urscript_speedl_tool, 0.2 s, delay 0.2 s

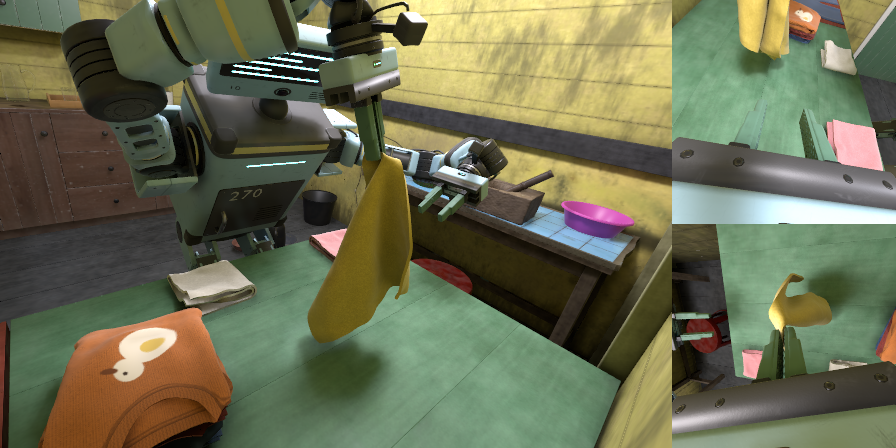R 65 86 459, 33 94 2, -57 22 -79, 4. L 238 235 651, -66 49 -56, -64 1 76, 40. Base. Camera 1203, 5 41 91, 99 -12 0

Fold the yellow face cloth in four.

speedl(in_tool([0.000, 0.000, 0.000, 0.00, 0.00, 0.00]), a=5) # right
rq_move(246) # right
speedl(in_tool([0.000, 0.000, 0.000, 0.00, 0.00, 0.00]), a=5) # left
rq_move(162) # left
set_base([0.000, 0.000, 0.00])
